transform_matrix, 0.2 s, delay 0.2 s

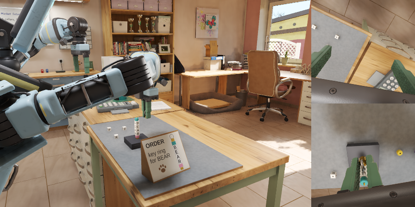R 581 -152 132, 0 -1 -100, -4 -100 1, 13. L 458 196 307, 0 0 -100, 0 100 0, 110. Base. Camera -3 -913 425, 62 74 -25, 77 -64 -1
right matrix: 0.999 -0.040 -0.002 0.581 -0.040 -0.999 -0.007 -0.152 -0.002 0.007 -1.000 0.132; gripper: 0.013
left matrix: -1.000 0.000 0.000 0.458 0.000 1.000 0.000 0.196 0.000 0.000 -1.000 0.307; gripper: 0.110
base: 0.000 0.000 0.000

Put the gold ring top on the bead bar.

right matrix: 0.991 -0.136 -0.002 0.540 -0.136 -0.991 -0.008 -0.143 -0.001 0.008 -1.000 0.171; gripper: 0.009
